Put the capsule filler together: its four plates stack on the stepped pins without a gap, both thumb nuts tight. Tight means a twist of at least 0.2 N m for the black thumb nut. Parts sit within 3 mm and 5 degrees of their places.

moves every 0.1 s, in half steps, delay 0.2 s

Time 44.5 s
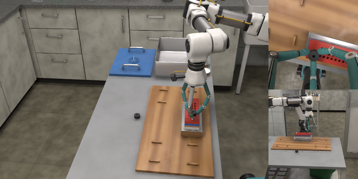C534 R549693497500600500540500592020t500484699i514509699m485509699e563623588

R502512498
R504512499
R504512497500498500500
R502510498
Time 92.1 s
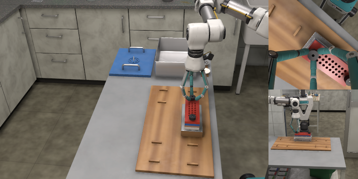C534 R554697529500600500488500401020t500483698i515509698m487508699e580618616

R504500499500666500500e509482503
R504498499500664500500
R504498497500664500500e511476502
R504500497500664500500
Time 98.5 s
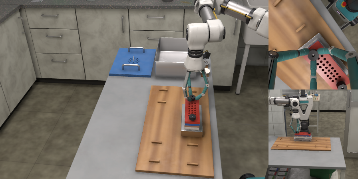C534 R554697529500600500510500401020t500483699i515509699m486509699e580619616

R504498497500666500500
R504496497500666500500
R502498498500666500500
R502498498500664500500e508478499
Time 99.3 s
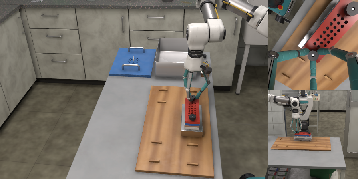C534 R554697529500600500401500511020t500484699i514509699m486508699e582612615

R502498498500656500500
R502496498500614500500
R502496498500566500500
hold
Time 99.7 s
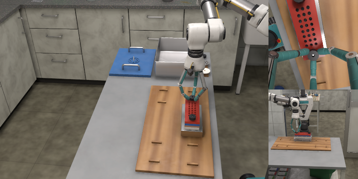C534 R554697529500600500445500584020t500484699i514509699m486508699e583608614

Ri485490494
R502498498500504500500
hold
hold
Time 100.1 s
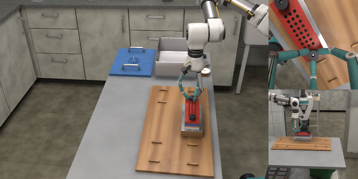C534 R554697529500600500462500593020t500483699i514508699m486508699e583607614

R501496496t500510497i489493496m512490496
R501496496500492500500t500503499i496498499m504497499e502498502
R502496498500450500500t500499500i501500500m499500500e500506502
R504498497500402500500t500499500i501500500m499500500
R504498497500364500500t500498500i502500500m499501500e498522511
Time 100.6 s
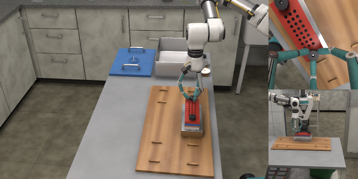C534 R554697529500600500460500592022t500483699i515509699m485509700e583607614

R504498497500346500500t500498500i502500500
R502498500500340502500t500497500i503501500m498502500
R502498498500336500500t500498500i502501500m498501499e498524511
R500498500500336500500m499501499
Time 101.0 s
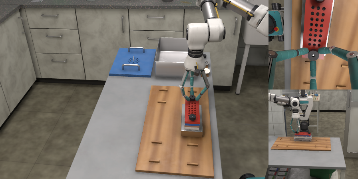C534 R554697529500600500410500545027t500480699i517510699m483510700e582609614

R502498498500336500500t500499500m499501500
R502498498500336500500i501501500m499501500e497526509
R502498498500334500500
R502498500500334500500t500499500e497522505
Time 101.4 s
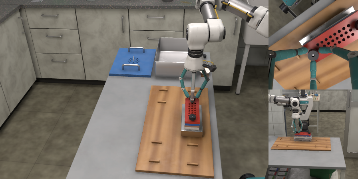C534 R554697529500600500409500458031t500478699i519511699m481511699e581613615

R502498498500334500500
R504498497500336500500
R504498497500336500500e497522509
R502500498500336500500
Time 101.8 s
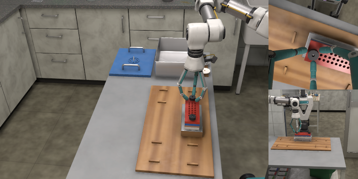C534 R554697529500600500476500403033t500477699i520511699m480512699e581617616

R502498498500336500500e499520508
R502498498500334500500
R502498498500334500500e499520506
R502498498500334500500
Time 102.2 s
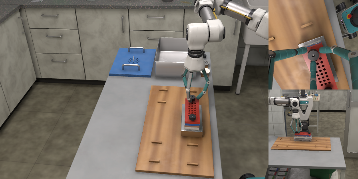C534 R554697529500600500561500421033t500477699i520511699m480512699e580620616

R502498500500336500500e501516508
R502498498500336500500
R504498497500336500500
R504498497500336500500e499520504
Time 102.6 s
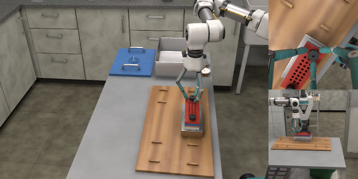C534 R554697529500600500600500498033t500477699i520511699m480512699e579623616

R502498498498344500500
R502498498498384500500
hold
hold
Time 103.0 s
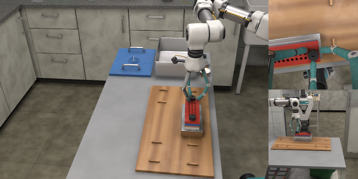C534 R554697529500600500566500575033t500477699i520511699m480512699e579626616

hold
hold
hold
Rt500502500i498499500m502499500
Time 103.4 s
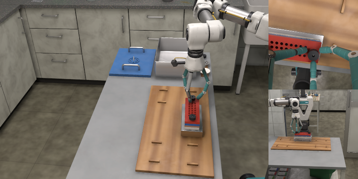C534 R554697529500600500550500587033t500477699i520511699m480512699e579627617

R502498498500508500500t500507500i493496500m507496500
R502498498500550502500t500511500i490494500m510494500e504494501
R502498500502598502500t500511500i491494500m509494500
R502498500502634502500t500501499i496498498m504497498e507480505
R502500500500654500500t500506496i489494494m511493494
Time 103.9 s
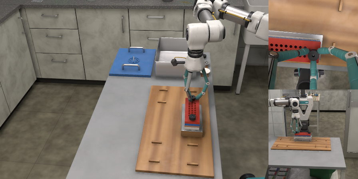C534 R554697529500600500561500580022t500483700i515509701m485509701e579627617

R502500500500660500500t500512494i482491491m517490491
R502496498500664500500i483492493m516491493e507482503
R502496498500664500500
R502496498500666500500
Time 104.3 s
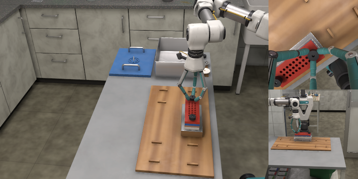C534 R554697529500600500599500510020t500483698i514508699m485508699e579624617

R502496498500666502500e507480503
R502496498500666500500
R504496497502664500500
R504496497500664500500e504482499
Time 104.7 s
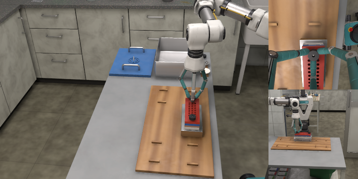C534 R554697529500600500570500429020t500484698i515508699m486509699e580622617

R504496497500664500500
R504496497500666500500e508476501
R504496497500666500500
R504496497500666500500
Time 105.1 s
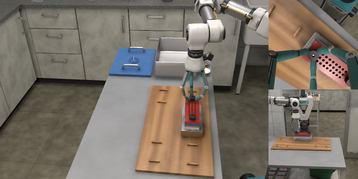C534 R554697529500600500499500400020t500483698i515508699m486509699e580618616

R504496497500664500500e506482497
R502496498500664500500
R502496498500664500500e508478499
R502496498500666500500
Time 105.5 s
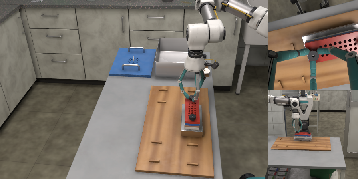C534 R554698529500600500415500447020t500484698i515508699m486509699e581615616

R502496498500666500500
R502496498500666500500e510476500
R502496498502664500500
R502496498502656502500
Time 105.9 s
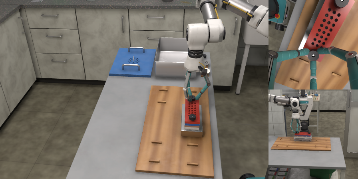C534 R554698529500600500406500534020t500483698i515508699m486509699e582611615

R502496498502616502500
hold
hold
R502496498500510500500
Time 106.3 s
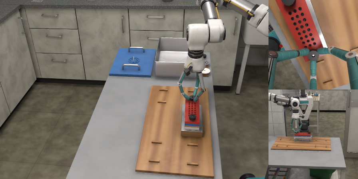C534 R554698529500600500456500590020t500483698i515508699m486508699e582608614

hold
Rt500511497i483493494m515490494
Rt500508498i487495496m511493496
Rt500503499i496498499m504498499
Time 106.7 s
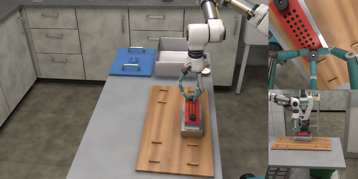C534 R554698529500600500463500593020t500483698i515508699m486508699e583607614

R502494498500492500500t500499500i501500500m500501500
R502496498500450500500t500499500i501500500m499501500e503504508
R502498498500402500500t500498500i502501500m499501500
R502498498500364500500t500498500m499501500
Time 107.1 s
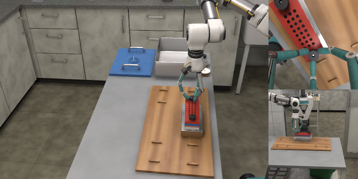C534 R554697529500600500460500592024t500482699i516509699m484509699e583607614

R504498499500346500500e498526511
R502498500500340500500i502501500m498501500
R504498497500336500500t500499500
R502498498500336500500t500498501i502501500m498501500e497526509
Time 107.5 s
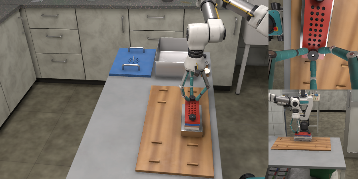C534 R554697529500600500410500545027t500480699i517510699m482510699e582610614

R502498498500336498500i501501500
R502498498500336500500
R502498498500336500500t500499500e497524507
R504498499500334500500
